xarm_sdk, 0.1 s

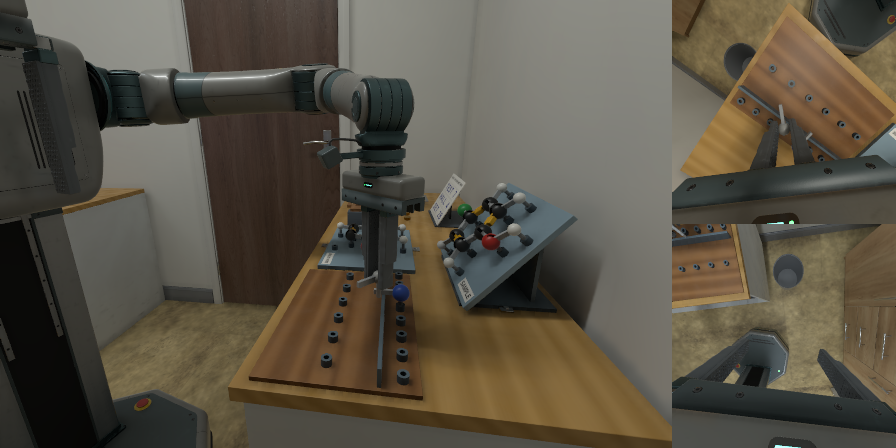R 453 -173 288, 0 0 -100, 0 -100 0, 128. L 695 172 102, 0 -1 -100, -88 48 -1, 20. Base. Camera 834 -285 337, -40 87 -29, 91 42 -2
right.set_servo_cartesian([452.7, -173.2, 287.8, -180.0, 0.1, -0.1])
right.set_gripper_position(850)
left.set_servo_cartesian([695.1, 172.4, 102.5, -179.6, -0.3, -118.6])
left.set_gripper_position(135)
base.move(0.0, 0.0, 0.0)

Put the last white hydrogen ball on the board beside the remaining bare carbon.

right.set_servo_cartesian([452.7, -173.2, 287.8, -180.1, 0.2, -0.1])
left.set_servo_cartesian([667.0, 212.5, 102.5, -179.7, -0.3, -97.6])
left.set_gripper_position(115)
base.move(0.1, 0.0, 0.0)
